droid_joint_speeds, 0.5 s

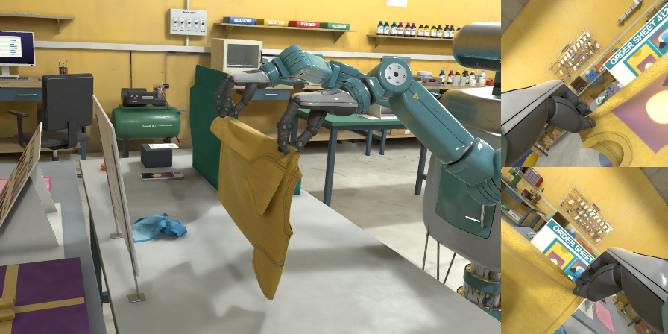R joints 116 26 -94 66 55 -52 54, 757 -179 365, 47 0 -88, 88 0 47, 1, tips 15 34 125, 21 50 125, 5 50 126. L joints 88 14 -34 66 21 -72 25, 756 185 367, 47 0 -88, -88 0 -47, 0, tips 15 -36 125, 21 -51 126, 5 -52 126. Torso joints 277. Base. Camera 1131 968 568, -35 -90 -27, -94 35 5

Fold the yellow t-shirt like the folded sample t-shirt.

[-0.02, 0.15, -0.05, 0.34, -0.07, -0.11, 0.19, 1.00, 0.000, 0.000, 0.000, 0.000, 0.000, 0.000, 0.000, 0.000, 0.000, -0.18, 0.12, -0.02, 0.35, 0.03, -0.18, 0.11, 1.00, 0.000, 0.000, 0.000, 0.000, 0.000, 0.000, 0.000, 0.000, 0.000, 0.004, 0.000, 0.000, 0.000]
